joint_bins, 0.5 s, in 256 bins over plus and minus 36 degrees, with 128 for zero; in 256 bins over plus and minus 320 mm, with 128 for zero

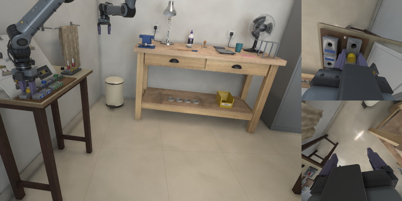R joints 12 1 4 84 1 -96 -5, 503 -282 1008, 0 0 -100, 0 -100 0, 94. L joints -42 16 37 68 -40 -30 131, -31 534 803, 0 0 -100, 78 63 0, 36. Torso joints 693. Base. Camera -1058 768 1210, 60 -68 -42, -73 -68 7

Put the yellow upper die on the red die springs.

128 128 128 128 128 128 128 255 112 120 131 172 115 111 138 70 128 128 128 128
